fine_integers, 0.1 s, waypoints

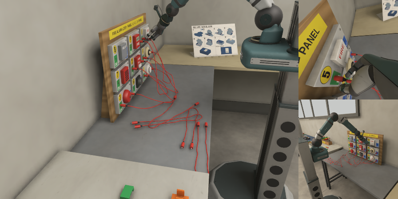R 717 -141 1130, 70 43 -57, 6 -83 -56, 11, tips 15 28 125, 15 66 125, 7 43 74. Base. Camera 155 1236 1442, 34 -83 -45, -93 -36 -4
71728,-14063,112975,-23620,2283,-10005,1141,1472,2814,12475,1510,6561,12528,669,4350,7362,0,0,0

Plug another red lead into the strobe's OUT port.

70554,-14616,113686,-23670,2275,-9962,1180,1489,2799,12479,1503,6552,12494,665,4404,7399,24,0,8
